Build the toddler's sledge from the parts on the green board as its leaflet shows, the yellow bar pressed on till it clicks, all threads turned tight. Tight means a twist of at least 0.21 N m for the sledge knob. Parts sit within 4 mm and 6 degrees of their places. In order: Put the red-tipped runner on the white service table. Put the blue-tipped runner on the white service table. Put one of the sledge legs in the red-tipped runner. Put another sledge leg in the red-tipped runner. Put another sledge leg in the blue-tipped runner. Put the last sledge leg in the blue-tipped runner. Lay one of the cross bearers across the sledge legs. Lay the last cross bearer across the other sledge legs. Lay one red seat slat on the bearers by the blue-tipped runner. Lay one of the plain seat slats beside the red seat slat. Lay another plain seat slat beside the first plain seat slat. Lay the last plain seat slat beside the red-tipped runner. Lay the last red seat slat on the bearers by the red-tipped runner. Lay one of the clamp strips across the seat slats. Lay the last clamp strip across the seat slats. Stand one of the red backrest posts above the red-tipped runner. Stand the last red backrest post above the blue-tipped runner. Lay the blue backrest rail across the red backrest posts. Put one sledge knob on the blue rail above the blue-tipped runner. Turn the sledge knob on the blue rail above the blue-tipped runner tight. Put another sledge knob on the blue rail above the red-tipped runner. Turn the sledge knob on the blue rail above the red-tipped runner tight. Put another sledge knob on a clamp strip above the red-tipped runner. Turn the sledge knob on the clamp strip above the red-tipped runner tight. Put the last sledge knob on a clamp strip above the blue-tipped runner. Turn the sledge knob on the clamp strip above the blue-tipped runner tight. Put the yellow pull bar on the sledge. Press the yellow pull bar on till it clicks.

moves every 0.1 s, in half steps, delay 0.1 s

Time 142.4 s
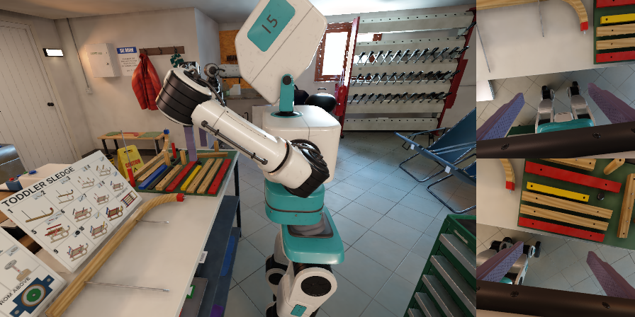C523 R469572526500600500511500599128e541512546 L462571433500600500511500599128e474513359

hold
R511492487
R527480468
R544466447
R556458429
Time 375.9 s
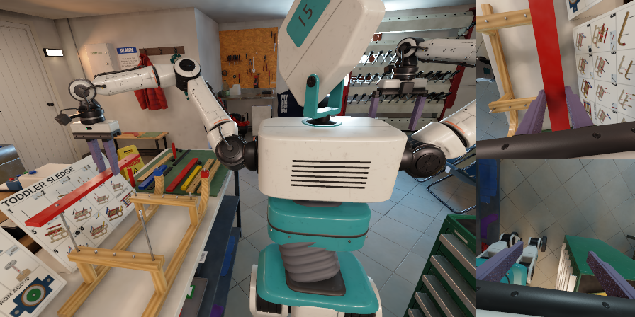C523 R639561446500600500599500485128e671507379 L390579413500600500401500515037e459506443

hold
hold
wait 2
L501500498
L501504498
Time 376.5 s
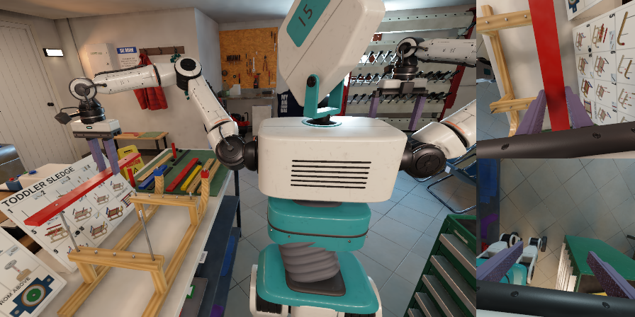C523 R639561446500600500599500485128e671506379 L390578413500600500401500516037e459505443

L500506500
L500506500
L500508500
L500506500
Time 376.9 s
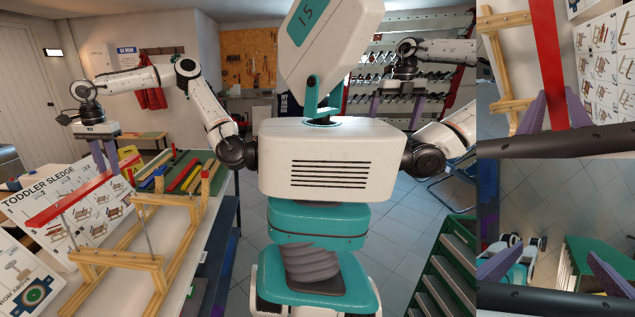C523 R639561446500600500599500485128e671506379 L390580413500600500401499516037e459506443

hold
hold
L501528498e497502498
L501556498e490508501
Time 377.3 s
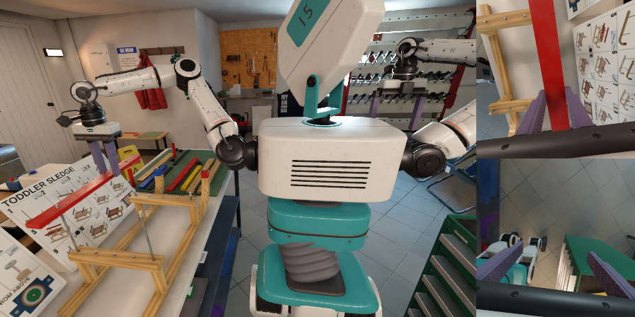C523 R639561446500600500599500485128e671506379 L390581413499600500401499516037e459506444

L500568500e487514506
L500568500e484516507
L500564500e482518506
L500558500e483516504
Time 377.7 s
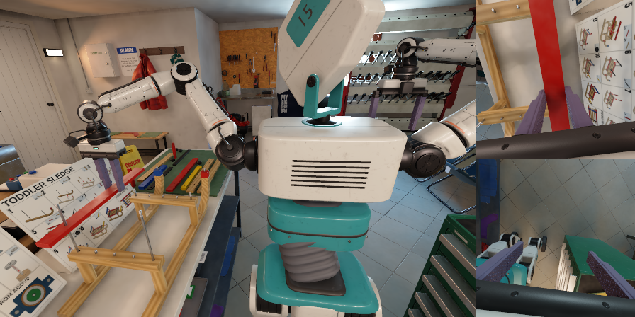C523 R639561446500600500599500485128e671506379 L390596413500600500401500516037e456509444

L500546500e487512502
L500530500
L500512500
L502502501
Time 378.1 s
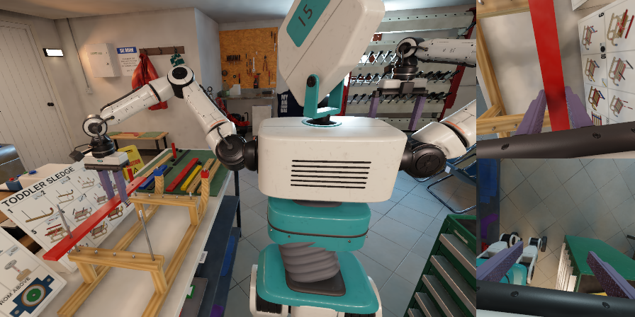C523 R639561446500600500599500485128e671507379 L390605413500600500401500516037e453512445

hold
hold
hold
L498502499
L500506500
